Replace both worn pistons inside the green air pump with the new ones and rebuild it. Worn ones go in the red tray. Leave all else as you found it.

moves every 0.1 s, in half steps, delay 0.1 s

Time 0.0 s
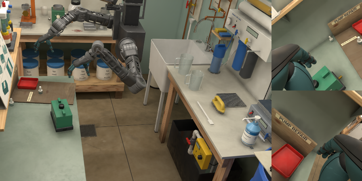C533 R362771768500600500403500478096t515488623i521606624m504606625r487607622e411730862 L438760679500600500598500521096t515512623i521394624m504394625r487393622e531770683

hold
Lm500502500
Li498500500m500519499r500511501
Li496500500m500544485r500542494
Li495500500m501555462r502563467
Lm502541456r503551448
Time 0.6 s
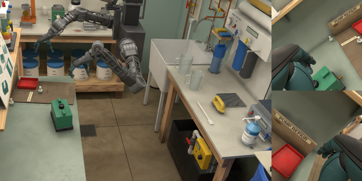C533 R362771768500600500403500478096t515488623i521606624m504606625r487607622e411730862 L438760680500600500598500521086t515512623i518395624m504428617r487422620e531770683

Li498500500m502518469r503524456
Lm501504487r501504478
Lm500501494r500501493
Lm500500495r500499496
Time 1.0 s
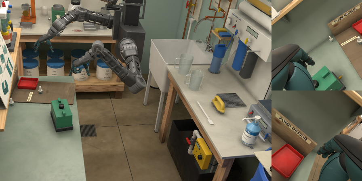C533 R362771768500600500403500478096t515488623i521606624m504606625r487607622e411730862 L438760680500600500598500521071t515512623i516395624m506456578r490461570e531770683

Rm500498500 Lr500499497
Ri498500500m500481499r500489501
Ri496500500m500456485r500458494
Ri495500500m502445462r502437467
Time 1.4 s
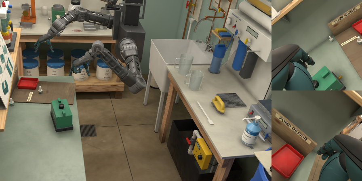C533 R362771768500600500403500478096t515488623i520606624m504594625r487600622e411730862 L438760680500600500598500521072t515512623i516395624m506456574r490460566e531770683

Rm502459456r503449447
Ri498500500m502482469r502477457
Rr501496479
Rm500499494r500499493
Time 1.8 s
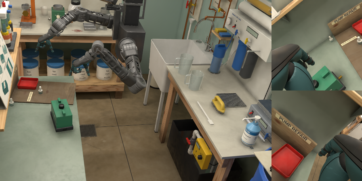C533 R362771768500600500403500478071t515488623i516604624m506544580r490540572e411730862 L438760680500600500598500521072t515512623i516395624m506456574r490460566e531770683

Rm500500495r500500495
R500496500 L500496500
R500488500r500501498e500488500 L500488500e500488500
R500478500e500476500 L500478500e500478500
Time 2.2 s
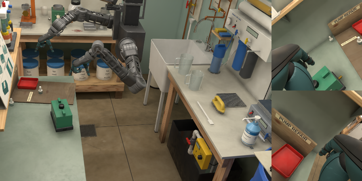C533 R362771768500600500403500477072t515488623i516605624m506544574r490540566e411730862 L438759680500600500598500521072t515512623i516395624m506456574r490460566e531769683

R500466500e500466500 L500468500e500468500
R500458500e500462500 L500458500e498460500
R500448500e500454498 L500448500e498450498
R500454500e500456498 L500452500e500452498
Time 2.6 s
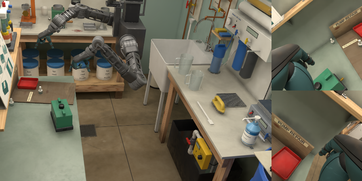C533 R362762768500600500403500477072t515488623i516605624m506544574r490540566e411724862 L438751680500600500598500521072t515512623i516395624m506456574r490460566e531763683

R500460500e500460500 L500460500e500458500
R500462500e500460500 L500462500e500460500
R500458500e500458500 L500458500e500460500
R500458500e500458500 L500458500e498458500
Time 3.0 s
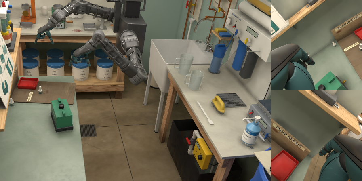C533 R362753768500600500403500478072t515488623i516605624m506544574r490540566e411714862 L438742680500600500598500521072t515512623i516395624m506456574r490460566e531753683

R500460500e500460500 L500460500e500460500
R500464500e500462500 L500464500e500462500
R500464500e500464500 L500464500e500464500
R500464500e500464500 L500464500e500464500
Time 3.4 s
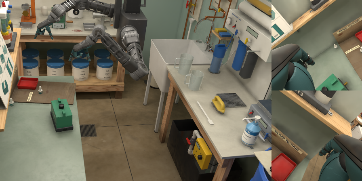C533 R362744768500600500403500478072t515488623i516605624m506544574r490540566e411706862 L438733680500600500598500521072t515512623i516395624m506456574r490460566e531744683

R500462500e500462500 L500462500e500462500
R500464500e500462500 L500462500e500462500
R500462500e500462500 L500462500e500462500
R500464500e500464500 L500464500e500464500
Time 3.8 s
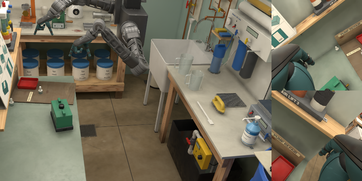C533 R362736768500600500403500478072t515488623i516605624m506544574r490540566e411697862 L438725680500600500598500521072t515512623i516395624m506456574r490460566e531736683

R500464500e500464500 L500464500e500464500
R500464500e500464500 L500464500e500464500
R500464500e500464500 L500464500e500464500
R500466500e500466500 L500466500e500466500
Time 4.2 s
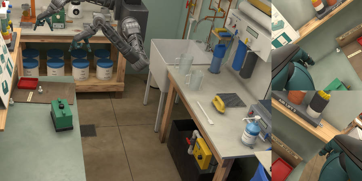C533 R362728768500600500403500478072t515488623i516605624m506544574r490540566e411690862 L438717680500600500598500521072t515512623i516395624m506456574r490460566e531728683

R500470500e498468500 L500470500e500468502
R500478500e498470502 L500478500e503474505
R500488500 L500488500
L500498500
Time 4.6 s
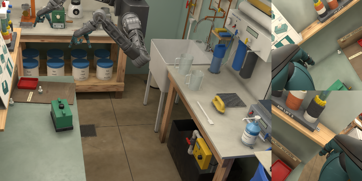C533 R362723768500600500403500478072t515488623i516605624m506544574r490540566e411682862 L438711680500600500598500521072t515512623i516395624m506456574r490460566e531721683

hold
hold
hold
hold
B500502502
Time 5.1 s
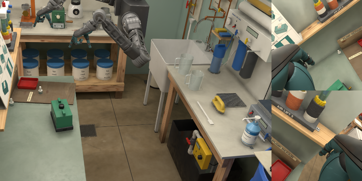C533 R362723768500600500403500478072t515488623i516605624m506544574r490540566e410682862 L438712680500600500598500521072t515512623i516395624m506456574r490460566e531721683

B500508506
B500517511
B500525516
B500532521
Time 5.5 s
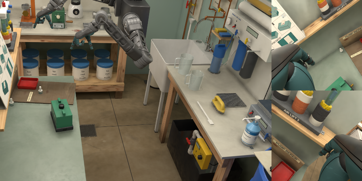C533 R364723760500600500403500475072t515488623i515605624m506544574r490540566e411682857 L443712673500600500597500524072t515512623i516395624m506456574r490460566e534721680

B500539526
B501546531
B503552535
B505557538
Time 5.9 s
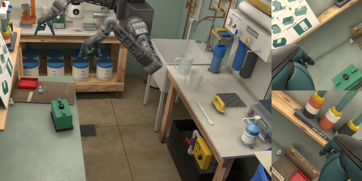C533 R374723730500600500405500467072t515488623i516605624m506544574r490540566e412682834 L459712651500600500595500532072t515512623i516395624m506456574r490460566e548721667

B507561540
B509565543
B511568545
B514569546
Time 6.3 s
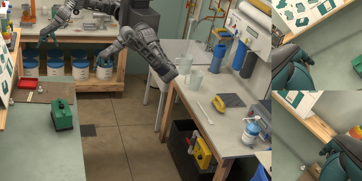C533 R390723687500600500410500456072t515488623i515605624m506544574r490540566e415682795 L485712619500600500590500543072t515512623i516395624m506456574r490460566e571721646

B517570546
B519569546
B521567546
B522564545
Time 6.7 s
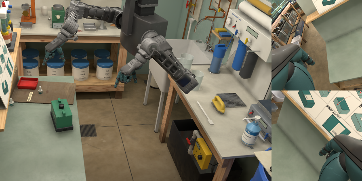C533 R408723645500600500416500445072t515488623i516605624m506544574r490540566e421682750 L510711589500600500584500554072t515512623i516395624m506456574r490460566e596721624

B523561543
B524556541
B525551537
B523545534
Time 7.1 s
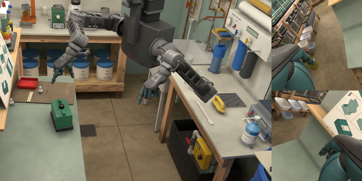C533 R432722598500600500425500434072t515488623i516605624m506544574r490540566e428682709 L541711557500600500576500565072t515512623i516395624m506456574r490460566e618721606

B521540530
B519533526
B516526521
B512519516
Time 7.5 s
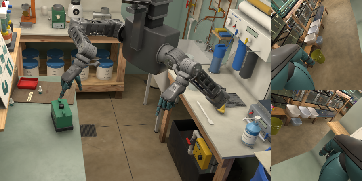C533 R447722571500600500431500428072t515488623i516605624m506544574r490540566e435682679 L559711540500600500570500572072t515512623i516395624m506456574r490460566e633721595

B508513510
B504507505
hold
hold
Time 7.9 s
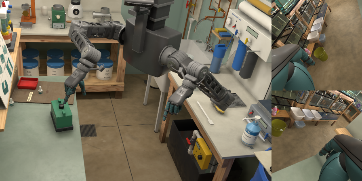C533 R452722563500600500433500426072t515488623i516605624m506544574r490540566e437682669 L565711535500600500568500574072t515512623i516395624m506456574r490460566e638721591

hold
hold
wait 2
R507504497499500496500
R515508495494500489500
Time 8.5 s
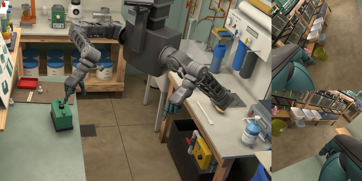C533 R451722564500600500433500426072t515488623i516605624m506544574r490540566e437682669 L565711535500600500568500574072t515512623i516395624m506456574r490460566e638721591

R526512491491502482500
R537514487489502473500e493514503
R548516485485502464500e489516506
R554514485483506456500e484526509
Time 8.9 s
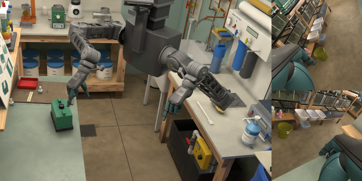C533 R458725561513599494433505426072t515488623i515605624m506544574r490540566e436684669 L565711535500600500568500574072t515512623i516395624m506456574r490460566e638721591

R564512485482508447500e484532507
R575504483482510439500e483536511
R577494485482512431500e481540512
R576482487481516423500e481540512
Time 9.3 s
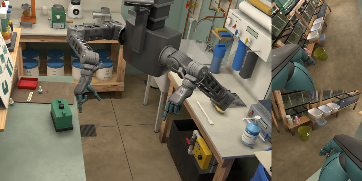C533 R470727558543589483433518428072t515488623i515605624m506544574r490540566e433691671 L565711535500600500568500574072t515512623i516395624m506456574r490460566e638721591

R571468490483518415500e481546514
R565452493487522405500e479552520
R550438496490524398500e481556521
R531428500494524391500e483562523
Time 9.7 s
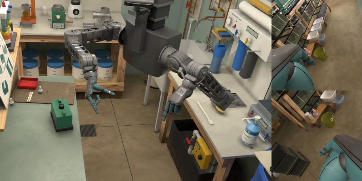C533 R490718555585539464448552433072t515488623i515605624m506544574r490540566e429700674 L565711535500600500568500574072t515512623i516395624m506456574r490460566e638721591

R507418506498524383500e482558529
R480414508503524378500
R450418512506524375500
R425426517506524371500
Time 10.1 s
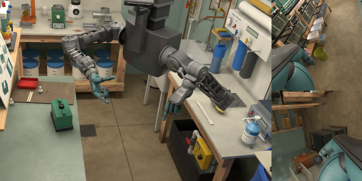C533 R492698555578464448495579439072t515488623i515605624m506544574r490540566e425713680 L565712535500600501568500574072t515512623i516395624m506456574r490460566e638721591

R399442524507522367500
R377460530506518364500
R364484537504516362500e500572547
R354512545502516364500e502566551
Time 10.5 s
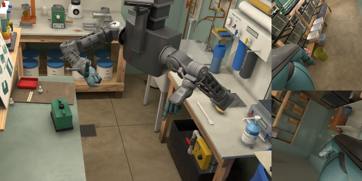C533 R468683559507424436557556440072t515488623i515606624m506544574r490540566e422725689 L565711535500600501568500574072t515512623i516395624m506456574r490460566e638721591

R352536553499518365500e503562554
R357560560495518366500e505560554
R367582569492520370500e507554555
R380602577489524375500e511552557
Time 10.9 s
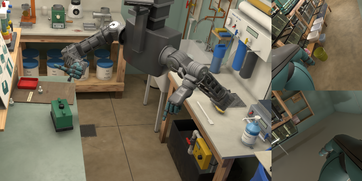C533 R433691570433458438572486432072t515488623i515606624m506544574r490540566e422738700 L565712535500600501568500573072t515512623i516395624m506456574r490460566e638721591

R397616585488528381500e515548558
R418626589488532389500e515544556
R437628595489536396500e517540557
R457630599490538402500e519536555
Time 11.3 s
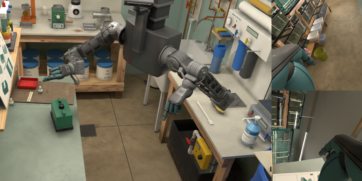C533 R410718588415526454520436426072t515488623i515606624m506544574r490540566e425748713 L565711535500600500568500574072t515512623i516395624m506456574r490460566e638721591

R475626601492542411500e520532553
R491620600496542420500e520528551
R506608599499542428500e518524549
R514596599501542435500e519520545
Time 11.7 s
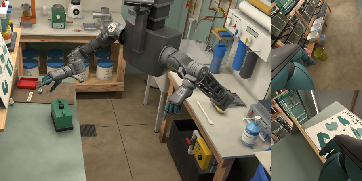C533 R404747610441576473454441434072t515488623i515606624m506544574r490540566e428755725 L565711535500600501568500574072t515512623i516395624m506456574r490460566e638721591

R521584594504540444500e518516541
R527572587506538452500e517512538
R528562579507536458500e514510533
R528550571507532465500e512508529
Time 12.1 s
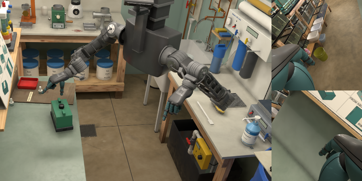C533 R409767631473595488417470452072t515488623i515606624m506544574r490540566e432759736 L565711535500600501568500574072t515512623i516395624m506456574r490460566e638721591

R525540564508526471500e511506525
R524530554509522477500e510504520
R520522543508518483500e507504516
R516516532507514487500e506502511
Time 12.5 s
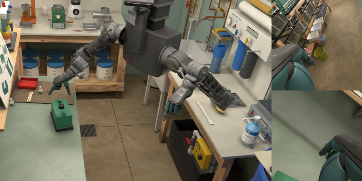C533 R416776646493600497405493470072t515488623i515606624m506544574r490540566e435760742 L565711535500600501568500574072t515512623i516395624m506456574r490460566e638721591

R512510523504508491500e505502507
R504504511501504496500e501500504
hold
R500500500
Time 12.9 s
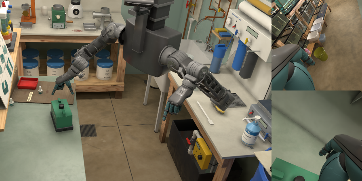C533 R418779651500600499403500477072t515488623i515606624m506544574r490540566e436760744 L565712535500600501568500574072t515512623i516395624m506456574r490460566e638721591

hold
hold
R500532500502512500500t500509502i500491502
R500562500502526500500t500512501i500489501
R502572500500528500500t500512501i500487501
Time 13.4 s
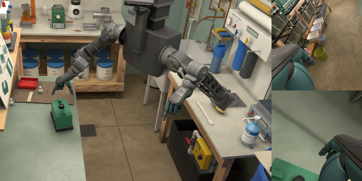C533 R418781651500600500402500480069t515490624i515603625m506544574r490540566e436761744 L565711535500600500568500574072t515512623i516395624m506456574r490460566e638721591

R500562500498524500500t500511500i500489500
R500536500500516500500t500511500i500487500
Rt500511500i500488500
R500500498t500511500i500488500
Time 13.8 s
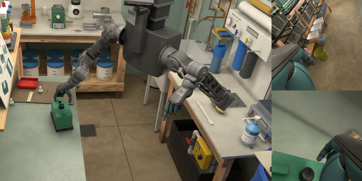C533 R418794651501600500400501498045t515505625i516586626m506544574r490540566e442766742 L565711535500600500568500574072t515512623i516395624m506456574r490460566e638721591

R500500500t500510500i500495500
Rt500503500
Rt501511499i501487498m500500499r500500499
Rt500502500i500498500m501500500r501500500
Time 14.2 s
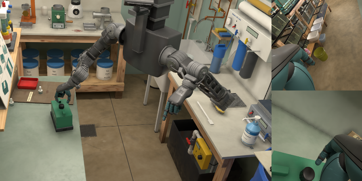C533 R418794651500600500400500498028t515517625i516577625m506544574r490540566e442766742 L565711535500600500568500574072t515512623i516395624m506456574r490460566e638721591

Rt501515497i501485497m500500499r500500499
Rt499498500i499505501m500500501r500500501
hold
hold
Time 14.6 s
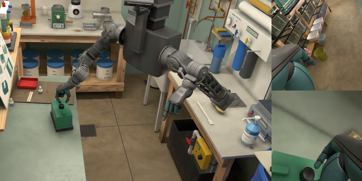C533 R418794651500600500400500498013t516527623i516566624m506544573r490540565e442766742 L565711535500600500568500574072t515512623i516395624m506456574r490460566e638721591

hold
hold
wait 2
R495516497
R491532492498500502500
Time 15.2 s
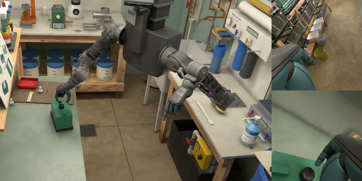C533 R418794651500600500400500498024t515520624i515574626m506544574r490540566e442766742 L565711535500600500568500574072t515512623i516395624m506456574r490460566e638721591

R493536494
R496530497
R498518500
hold
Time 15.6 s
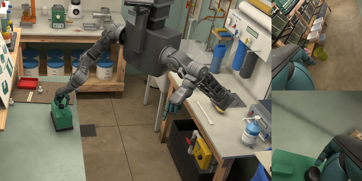C533 R417800650500600499400500498024t515520624i515574626m506544574r490540566e443767742 L565711535500600501568500574072t515512623i516395624m506456574r490460566e638721591

hold
R500500500
Rt500505500i500494500
R500500500500498500500
R500500500500496500500t500505500i500494500e493492503
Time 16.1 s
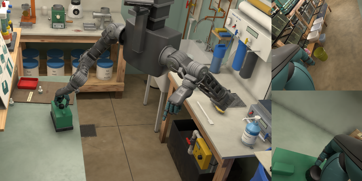C533 R417801650500600499400500498020t515522624i515571626m506544574r490540566e443767742 L565711535500600500568500574072t515512623i516395624m506456574r490460566e638721591

R500500500500496498500t500504500i500499499
R502500500500496498500t500501500i500497499
R502500498502496500500t501506499i501491498m500500499r500500499
R502500498502488500500t501512497i502484496m500500497r500500497
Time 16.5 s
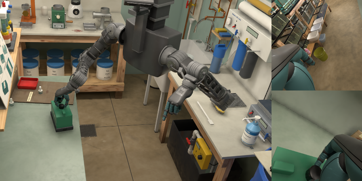C533 R417801650500600500400500495016t515526624i515570625m506544574r490540566e442766743 L565711535500600500568500574072t515512623i516395624m506456574r490460566e638721591

R502500498500454500500t502517495i503479494
R502500500498418498500t501516495m500500497r500500497
R502500500500400498500m500500497r500500497
R502500498500396498500m500500497r500500497e448412573
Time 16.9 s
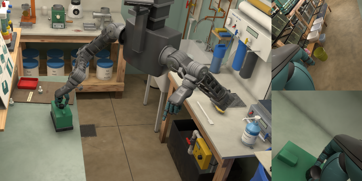C533 R417802650500600501411500455014t515527624i516568625m506544571r490540563e438760751 L565712535500600501568500573072t515512623i516395624m506456574r490460566e638721591

R502500498498398498500m500500497r500500497
R502500498498402498500m500500497r500500497
R504500499498408498500e452418513
R502500498498416498500t503518495i502482495m500500497r500501497e450420496
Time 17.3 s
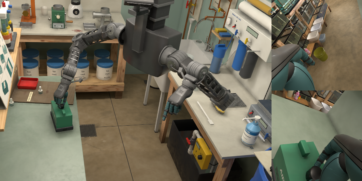C533 R417802650499600501465501406014t514526624i516567625m506544567r490540559e428743763 L565712535500600501568500574072t515512623i516395624m506456574r490460566e638721591

R502500500498424498500e459434483
R500500500500428498500t503518495i502484495m500500497
R500500500500428498500m500501498r500501499
R502500498500424498500
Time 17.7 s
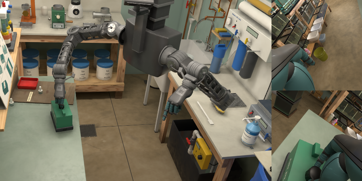C533 R417801650499600500521501402015t516525624i515566625m506544564r490541557e420730760 L565711535500600501568500574072t515512623i516395624m506456574r490460566e638721591

R502500498500416498500
R502500498500406498500
R502500498500400498500e488526420
R502500498500396500500
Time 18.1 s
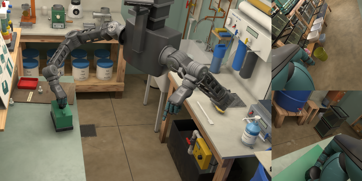C533 R417801650500600500575500434015t517525624i515566625m506545563r490542556e418734750 L565712535500600501568500574072t515512623i516395624m506456574r490460566e638721591

R502500498500394500500t499518495r500501500
R502500498502394498500e492504402
R503500496502396500500
R503500496502404500500e498492420
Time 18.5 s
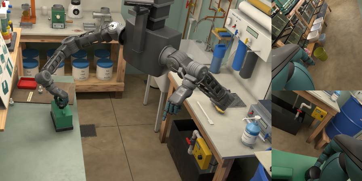C533 R417801650500600500600500505015t517525624i515566625m506545563r490543556e416737731 L565712535500600500568500574072t515512623i516395624m506456574r490460566e638721591

R503498496502442500500
R503498496502478500500
Rt497519495
R503500496500500500500
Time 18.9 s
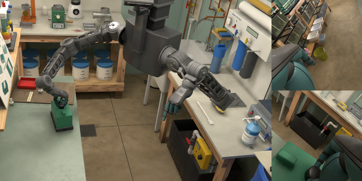C533 R417801650500600500592500540015t518525624i516566625m506545563r490543556e416736721 L565712535500600501568500574072t515512623i516395624m506456574r490460566e638721591

R500500498500500500500
Rt497518495
hold
hold
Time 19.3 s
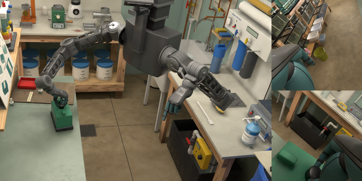C533 R417801650501600500592499540015t517526624i516567625m506545563r490543556e416736721 L565711535500600501568500574072t515512623i516395624m506456574r490460566e638721591

R502500498500502500500t499515496i502486496
R504500499500510502500t499506499i500495499
R504500499500546502500t500499500i500501500
R505500497500584502500t500497500i500503500
